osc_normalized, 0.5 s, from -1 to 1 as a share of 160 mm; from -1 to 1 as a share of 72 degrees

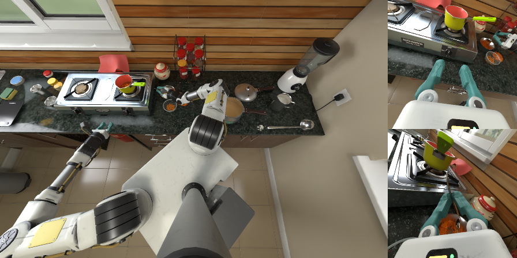R 582 -281 156, 95 29 -8, 27 -68 68, 1. L 533 110 234, 63 -63 -45, -70 -71 0, 29. Camera -17 -40 912, 26 -25 -93, -70 -71 0

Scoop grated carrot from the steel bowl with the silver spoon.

[-0.041, 0.129, 0.119, -0.003, 0.025, 0.040, 1.00, 0.000, 0.000, 0.000, 0.000, 0.000, 0.000, 0.19]
